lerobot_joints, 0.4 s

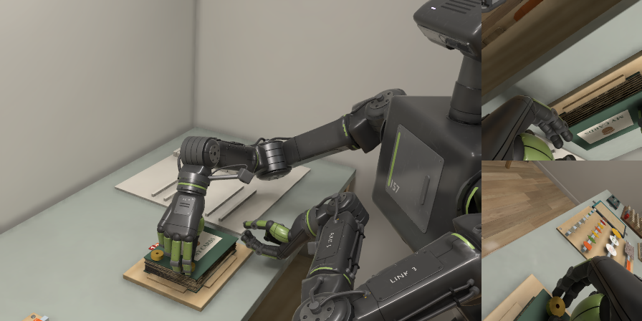R joints 49 30 -43 99 69 -77 -18, 493 -76 914, 0 3 -100, 41 91 3, 17, tips 14 32 124, 24 66 125, 6 63 125, -10 40 63, -21 39 57. L joints 60 6 -97 124 8 -86 -95, 358 -143 938, 82 -57 0, 6 10 99, 14, tips 15 -32 124, 24 -61 125, 6 -61 125, -10 -40 66, -22 -40 59. Torso joints 413. Base. Camera 567 738 1528, -18 -89 -42, -98 17 7
{"right_j1.pos": 49.2, "right_j2.pos": 30.4, "right_j3.pos": -43.2, "right_j4.pos": 98.8, "right_j5.pos": 68.9, "right_j6.pos": -77.3, "right_j7.pos": -17.7, "right_grip.pos": 18, "right_thumb_x.pos": 14.1, "right_thumb_y.pos": 32.3, "right_thumb_z.pos": 123.7, "right_index_x.pos": 23.5, "right_index_y.pos": 66.4, "right_index_z.pos": 125.0, "right_middle_x.pos": 5.8, "right_middle_y.pos": 62.6, "right_middle_z.pos": 124.6, "right_ring_x.pos": -9.6, "right_ring_y.pos": 40.5, "right_ring_z.pos": 62.6, "right_little_x.pos": -20.7, "right_little_y.pos": 39.0, "right_little_z.pos": 56.6, "left_j1.pos": 60.5, "left_j2.pos": 5.8, "left_j3.pos": -97.1, "left_j4.pos": 124.2, "left_j5.pos": 7.7, "left_j6.pos": -85.9, "left_j7.pos": -95.3, "left_grip.pos": 15, "left_thumb_x.pos": 14.9, "left_thumb_y.pos": -32.0, "left_thumb_z.pos": 124.4, "left_index_x.pos": 23.8, "left_index_y.pos": -61.3, "left_index_z.pos": 125.3, "left_middle_x.pos": 6.1, "left_middle_y.pos": -60.9, "left_middle_z.pos": 125.0, "left_ring_x.pos": -9.7, "left_ring_y.pos": -40.3, "left_ring_z.pos": 65.6, "left_little_x.pos": -21.7, "left_little_y.pos": -39.5, "left_little_z.pos": 59.3, "t1.pos": 412.5, "forward.pos": 0.0, "left.pos": 0.0, "turn_left.pos": 0.0}

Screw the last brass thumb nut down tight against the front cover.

{"right_j1.pos": 43.9, "right_j2.pos": 24.0, "right_j3.pos": -44.6, "right_j4.pos": 112.7, "right_j5.pos": 28.5, "right_j6.pos": -92.5, "right_j7.pos": 41.3, "right_grip.pos": 2, "right_thumb_x.pos": 15.6, "right_thumb_y.pos": 38.9, "right_thumb_z.pos": 122.1, "right_index_x.pos": 23.1, "right_index_y.pos": 62.4, "right_index_z.pos": 124.0, "right_middle_x.pos": 6.3, "right_middle_y.pos": 59.7, "right_middle_z.pos": 123.3, "right_ring_x.pos": -9.6, "right_ring_y.pos": 40.5, "right_ring_z.pos": 58.4, "right_little_x.pos": -20.6, "right_little_y.pos": 39.2, "right_little_z.pos": 53.7, "left_j1.pos": 60.5, "left_j2.pos": 6.0, "left_j3.pos": -97.0, "left_j4.pos": 124.2, "left_j5.pos": 7.9, "left_j6.pos": -85.7, "left_j7.pos": -95.4, "left_grip.pos": 15, "left_thumb_x.pos": 14.9, "left_thumb_y.pos": -32.1, "left_thumb_z.pos": 124.4, "left_index_x.pos": 23.9, "left_index_y.pos": -61.4, "left_index_z.pos": 124.9, "left_middle_x.pos": 6.0, "left_middle_y.pos": -61.4, "left_middle_z.pos": 124.4, "left_ring_x.pos": -9.7, "left_ring_y.pos": -40.3, "left_ring_z.pos": 65.7, "left_little_x.pos": -21.6, "left_little_y.pos": -39.5, "left_little_z.pos": 59.5, "t1.pos": 412.1, "forward.pos": 0.0, "left.pos": 0.1, "turn_left.pos": 0.0}
